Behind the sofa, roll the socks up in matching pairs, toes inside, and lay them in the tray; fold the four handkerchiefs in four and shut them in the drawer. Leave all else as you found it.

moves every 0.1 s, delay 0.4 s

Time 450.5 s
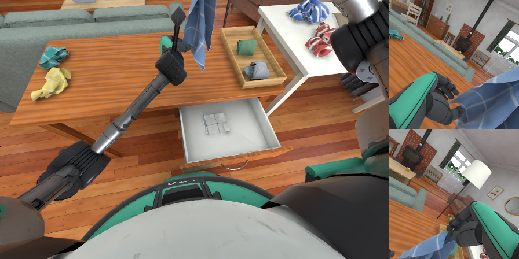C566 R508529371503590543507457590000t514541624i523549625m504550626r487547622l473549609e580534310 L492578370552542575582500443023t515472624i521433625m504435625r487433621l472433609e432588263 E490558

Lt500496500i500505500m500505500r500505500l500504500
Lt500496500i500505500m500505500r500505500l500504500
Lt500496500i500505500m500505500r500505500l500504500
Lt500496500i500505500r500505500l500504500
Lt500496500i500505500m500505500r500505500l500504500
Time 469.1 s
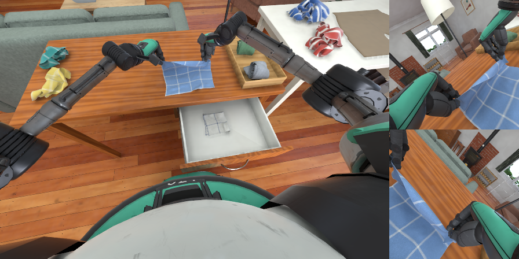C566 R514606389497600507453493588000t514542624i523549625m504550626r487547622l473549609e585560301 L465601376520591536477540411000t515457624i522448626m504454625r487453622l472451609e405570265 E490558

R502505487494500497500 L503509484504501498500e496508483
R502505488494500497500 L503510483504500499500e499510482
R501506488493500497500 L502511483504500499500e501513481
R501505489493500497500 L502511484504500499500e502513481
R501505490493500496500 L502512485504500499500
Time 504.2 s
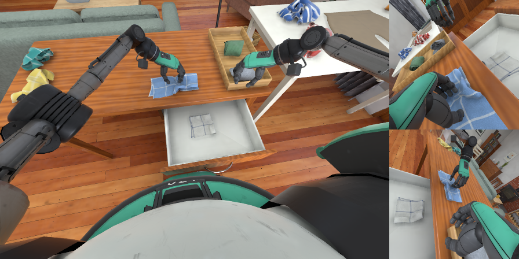C566 R550599346494600503409493542030t515524624i522570626m504570625r488569622l472572610e623542268 L478617365502600501402502481038t515479624i521426625m504427625r487426622l472424609e430562284 E490558

hold
hold
L500500500
L500501500
L500502500
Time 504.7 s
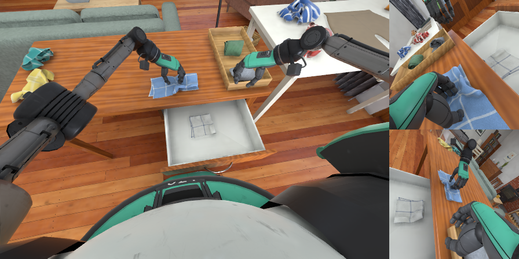C566 R550599346494600503409493542030t515524624i522570626m504570625r488569622l472572610e623542268 L478620366502600500402502480038t515479624i521426625m504427625r487426622l472424609e433562285 E490558

L500502500
L500503500
L500503500
L500503500
L500502500
hold
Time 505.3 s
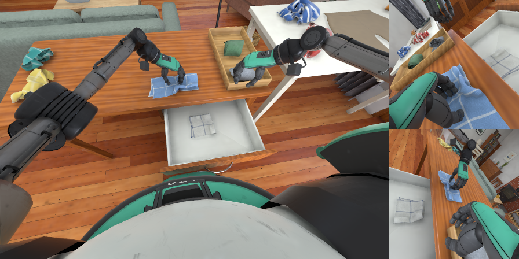C566 R550599346494600503409493542030t515524624i522570626m504570625r488569622l472572610e623542268 L478621366502600500402502480038t515479624i521426625m504427625r487426622l472424609e433562285 E490558

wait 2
Lt500497500i500502500m500503500r500503500l500502500
L500503500t500495500i500504500m500505500r500505500l500505500
Li500504500m500505500r500505500
Li500504500m500505500r500505500l500505500
L500503499t500496500i500504500m500505500r500505500l500505500
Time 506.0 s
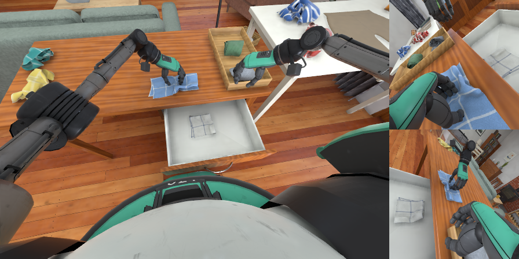C566 R550599346494600503409493542030t515524624i522570626m504570625r488569622l472572610e623542268 L478621367501600500402501480038t515480624i521426625m504427625r487426622l472424609e434562286 E490558

Lt500496500i500504500m500505500r500505500l500505500
Lt500496500i500504500m500505500r500505500l501506500
Lt500495500i500504500m500505500r500505500l501506500
L500504500t500495500i500504500m500505500r500505500l500506500
Lt501495500i500504500m500505500r500505500l500506500
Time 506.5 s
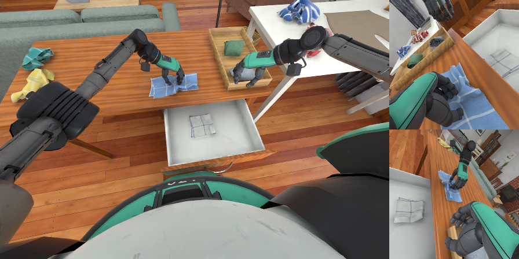C566 R550599346494600503409493542030t515524624i522570626m504570625r488569622l472572610e623542268 L478621367501600500402501480028t515476624i521433625m504434625r487434622l472432609e434562286 E490558

Lt500494500i500504500m500505500r500505500l500506500
Lt500494500i500504500m500505500r500505500l500506500
L500503499t500494500i500505500m500505500r500505500l500506500
Lt501493500i500505500m500505500r500505500l500506500
Lt501493500i500505500m500506500r500506500l500505500
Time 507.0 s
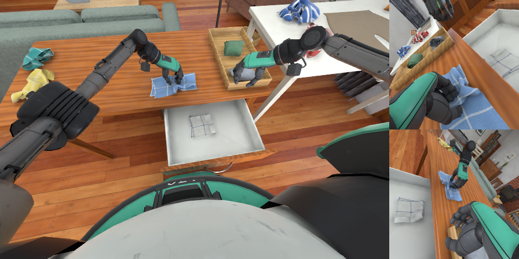C566 R550599346494600503409493542030t515524624i522570626m504570625r488569622l472572610e623542268 L478621367501600500402501480017t515472625i521439625m504442625r487441622l472441610e434562286 E490558

L500504499t501492500i500505500m500506500r500506500
Lt501492500i500505500m500505500r500505500
Li500506499
Lt500496498i500507498
L499504499t501487496i499506498m501504498
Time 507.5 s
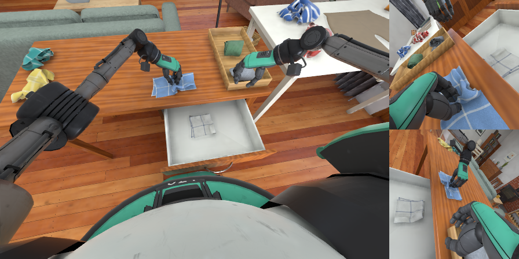C566 R550599346494600503409493542030t515524624i522570626m504570625r488569622l472572610e623542268 L478621367501600500402501480004t514466625i521445625m504448626r487448622l472449610e434562286 E490558

Lt502477492i499510496m501507497
Lt503467487i498515494m501509495
Lt504466485i498516493m501510495
hold
hold
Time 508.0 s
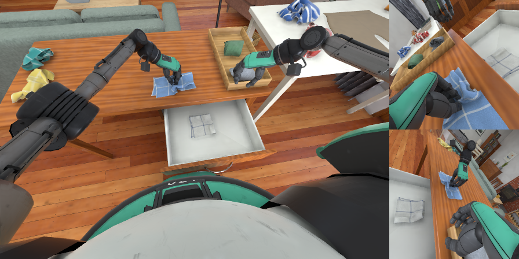C566 R550599346494600503409493542030t515524624i522570626m504570625r488569622l472572610e623542268 L479621367502600500402502480000t515465626i522448626m504451626r487453622l472451610e434562286 E490558

hold
hold
hold
L499504500
hold
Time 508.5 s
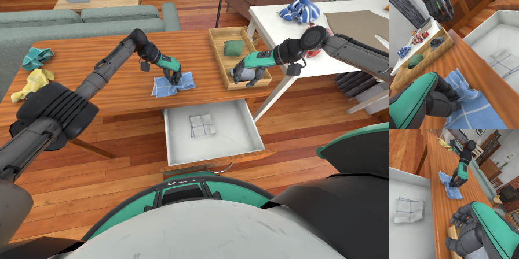C566 R550599346494600503409493542030t515524624i522570626m504570625r488569622l472572610e623542268 L479621367502600500402502480000t515463626i519448626m504451627r487453622l472451610e434562286 E490558

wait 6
L500498500t503469487m501510495
L499496500t503470488i500515494m501509495
L499494500t503471488i500514494
L499492499t503472489i501514494
L500490499t503473489
L500490499
L500490499
L499492500i497514494m501508496
